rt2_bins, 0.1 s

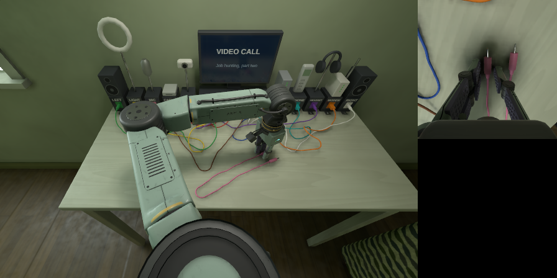R 635 -205 19, 3 -6 -100, -92 -40 -1, 22. Base. Head 0 50. Camera 233 0 568, 65 0 -76, 0 -100 0

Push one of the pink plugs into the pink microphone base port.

0 128 128 128 128 128 128 237 128 128 128 128 128
